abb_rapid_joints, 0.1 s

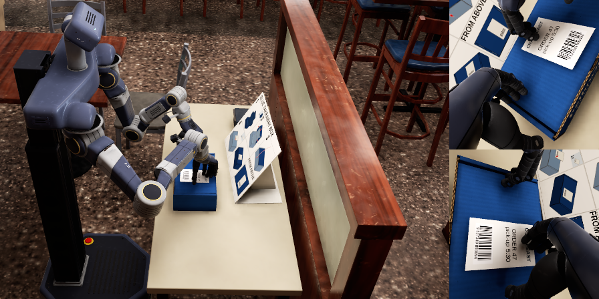R joints 35 71 -86 96 72 -70 0, 461 -57 107, -11 -18 -98, 50 84 -21, 66, tips 15 7 125, 21 88 125, 4 87 125, -12 88 122, -28 90 109. L joints 12 24 -29 115 17 -111 -3, 408 106 113, -20 10 -98, -85 47 22, 66, tips 15 -6 125, 21 -87 126, 4 -87 126, -12 -88 122, -28 -90 109. Torso joints 577. Base. Camera 433 -1498 1362, 6 79 -61, 100 -3 7
T_ROB_R: MoveAbsJ [34.9,71.5,-86.3,95.6,71.7,-70.2,0.1], vmax, fine, tool0;
T_ROB_R: g_MoveTo 66.0;
T_ROB_R: Set_thumb [14.8,6.5,124.6];
T_ROB_R: Set_index [21.3,88.4,124.7];
T_ROB_R: Set_middle [4.0,86.6,124.9];
T_ROB_R: Set_ring [-12.4,87.8,121.5];
T_ROB_R: Set_little [-27.9,89.5,109.0];
T_ROB_L: MoveAbsJ [12.4,23.6,-28.6,115.1,17.5,-110.7,-2.5], vmax, fine, tool0;
T_ROB_L: g_MoveTo 65.7;
T_ROB_L: Set_thumb [14.9,-6.3,124.7];
T_ROB_L: Set_index [21.4,-87.2,125.9];
T_ROB_L: Set_middle [4.0,-86.8,125.5];
T_ROB_L: Set_ring [-12.2,-87.9,121.8];
T_ROB_L: Set_little [-27.7,-89.7,109.0];
Set_torso [576.9];
Set_base [0.0,0.0,0.0];

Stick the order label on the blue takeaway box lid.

T_ROB_R: MoveAbsJ [34.4,71.4,-86.7,94.8,71.8,-70.6,-0.1], vmax, fine, tool0;
T_ROB_R: g_MoveTo 70.1;
T_ROB_R: Set_thumb [14.9,6.4,124.6];
T_ROB_R: Set_index [20.4,89.3,124.8];
T_ROB_R: Set_middle [4.1,93.4,125.8];
T_ROB_R: Set_ring [-12.5,88.0,121.6];
T_ROB_R: Set_little [-28.0,89.5,109.0];
T_ROB_L: MoveAbsJ [12.8,21.7,-29.2,114.2,16.1,-108.7,-3.7], vmax, fine, tool0;
T_ROB_L: Set_thumb [15.0,-6.4,124.7];
T_ROB_L: Set_index [21.3,-87.3,125.9];
T_ROB_L: Set_middle [4.0,-87.0,125.5];
T_ROB_L: Set_ring [-12.2,-87.7,122.1];
T_ROB_L: Set_little [-27.6,-89.8,109.4];
Set_base [0.1,-0.1,0.0];
